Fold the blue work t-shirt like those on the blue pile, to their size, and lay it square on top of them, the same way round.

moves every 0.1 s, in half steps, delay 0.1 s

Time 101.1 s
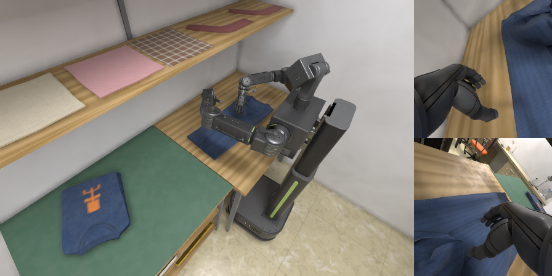C549 R565725511500600499472499404054t513506605i517572605m503573605r489573602l477574592e641676546 L517725523499600501473500404054t513494605i518428605m503427605r489427602l477425591e510664428

L501498496
R500498497
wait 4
L500498497
hold
hold
B500499496
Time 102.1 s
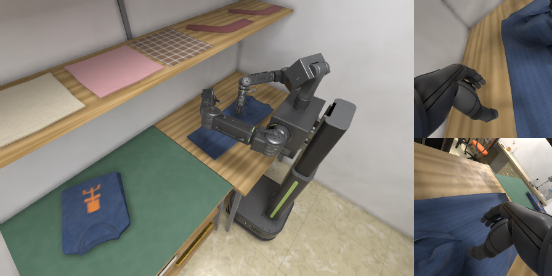C549 R565725511500600499473499404054t513506605i517572605m503573605r489573602l477574592e641676546 L517725522499600501473500404054t513494605i518428605m503427605r489427602l477425591e510664428

B501497486
B502495471
B503492456
B503489444
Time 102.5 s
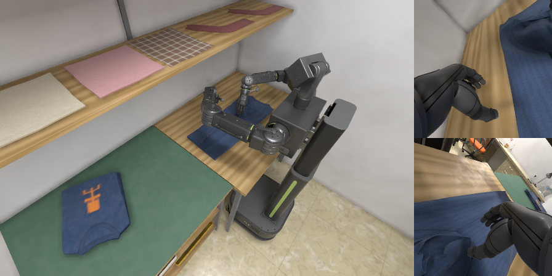C549 R571725515500600500467500405054t513506605i517573605m503573605r489573602l477574592e646676547 L523725529499600501467501406054t513494605i518428605m503427605r489427602l477425591e511664434

B503487434
L503498497 B504487428
B504486426
B504486427
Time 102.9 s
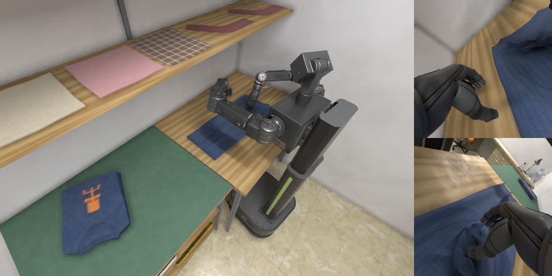C549 R593725528500600499450499414054t513506605i517572605m503573605r489573602l477574592e672676544 L549725551499600501450500414054t513494605i518428605m503427605r489427602l477425591e517664458

B503487432
B503489441
B503491453
B502494467
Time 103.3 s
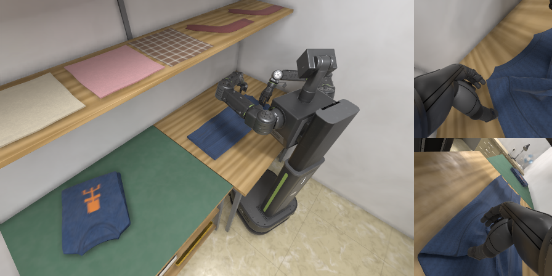C549 R616725536500600499434499425054t513506605i517572605m503573605r489573602l477574592e698676537 L578725567499600501434500425054t513494605i518428605m503427605r489427602l477425591e529664483

B501497482
hold
hold
hold
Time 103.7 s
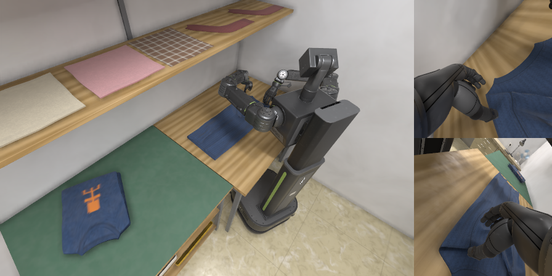C549 R622725538500600499431499428054t513506605i517572605m503573605r489573602l477574592e706676534 L585725570500600501431500428054t513494605i518428605m503427605r489427602l477425591e534664490

hold
R501500499 L501500499
R500506497 L501506499
R501516496 L501514499
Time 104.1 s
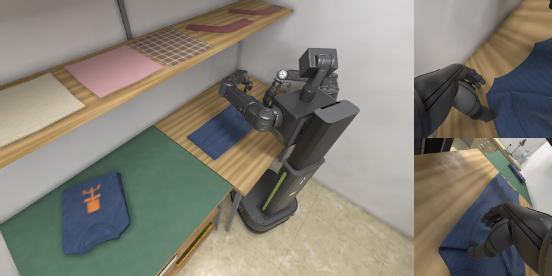C549 R622725538500600499431499428054t513506605i517572605m503573605r489573602l477574592e706676534 L585725570500600501431500428054t513494605i518428605m503427605r489427602l477425591e534664490

R503526497 L503524497499500501500
R506532497 L504532498
R506536497499500501500 L506536500
R507538495 L507540501499500501500
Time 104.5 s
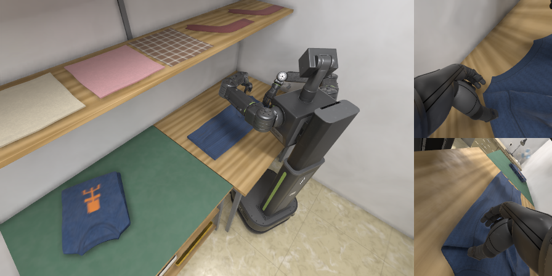C549 R622729537500600499431499428054t513506605i517572605m503573605r489573602l477574592e706677533 L585729570499600500431499428054t513494605i518428605m503427605r489427602l477425591e535666491

R507540495 L508540500
R507538495 L506538500497500500500
R504536496501500501500 L506534500
R504530496 L504528498
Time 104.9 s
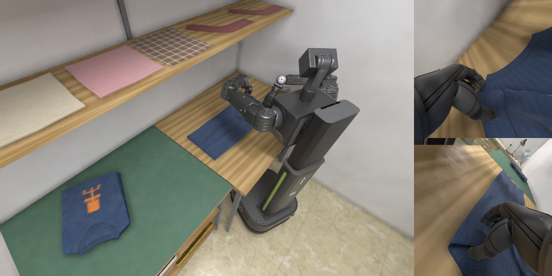C549 R624735537499600499431498428054t513506605i517572605m503573605r489573602l477574592e706680532 L587736571499600499431498428054t513494605i518428605m503427605r489427602l477425591e538670492

L504518498
hold
R500502497 L500502497
hold
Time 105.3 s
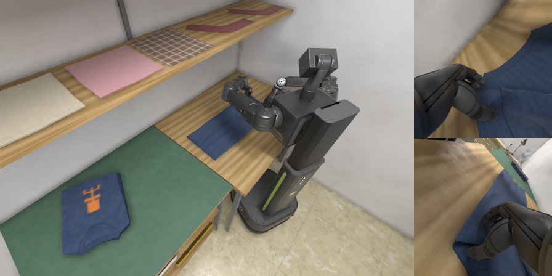C549 R624739537499600499431498428054t513506605i517572605m503573605r489573602l477574592e707681532 L587739571499600498431498428054t513494605i518428605m503427605r489427602l477425591e539673492

hold
R500500497 L500500497
R500502497 L500502497
R500504497 L500504497
R499506499 L500506497
R499506499 L498506496
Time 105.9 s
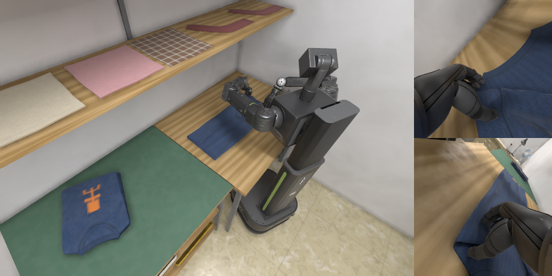C549 R624739537499600499431498428054t513506605i517572605m503573605r489573602l477574592e707681532 L587739571499600498431498428054t513494605i518428605m503427605r489427602l477425591e540673492

R499506499 L498506496
R500506497 L498506496
R500506497
R500506497 L499504499
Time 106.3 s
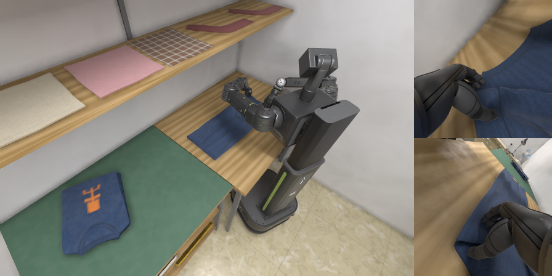C549 R624740537499600499431498428054t513506605i517573605m503573605r489573602l477574592e706682532 L587740571499600498431498428054t513494605i518428605m503427605r489427602l477425591e540674492

L499504499
R500504497 L500506497
R500504497 L500506497
hold
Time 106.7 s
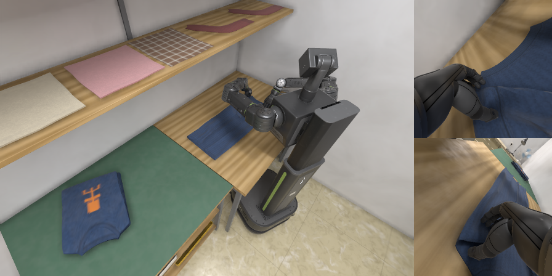C549 R624741537499600499431498428054t513506605i517572605m503573605r489573602l477574592e706682532 L587741571499600498431498428054t513494605i518428605m503427605r489427602l477425591e540675492

L500504497
R499502499500500500500m501500501
Ri501500500
Rm501501501
hold
Ri500501500
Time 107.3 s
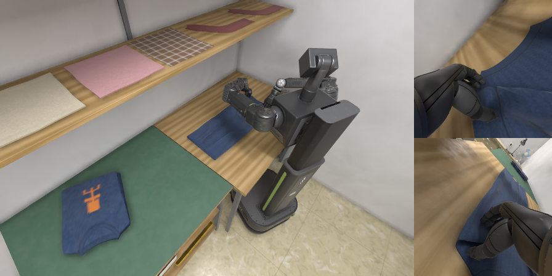C549 R624741537498600499431498428054t513506605i518572605m503572605r489573602l477574592e706682532 L587742571499600499431498428054t513494605i518428605m503428605r489427602l477425591e540675492

R500504497 Lm500500501
R500504497500500500500 L498504496499500501500
Li499499500
L500504497497500503500t500499499
R500504497499500499500t500501500i500499500m500499500r500496500l500496500 L498506496i499500500r500504500l500504500
R497504494t500509500i500495500m500497500r500494500l500494500 L497506494t500491500i500505500m500503500r500506500l500507500
R495504493t501518498i500490499m500495499 L495504493t501482499i500511499m500506499r500506500
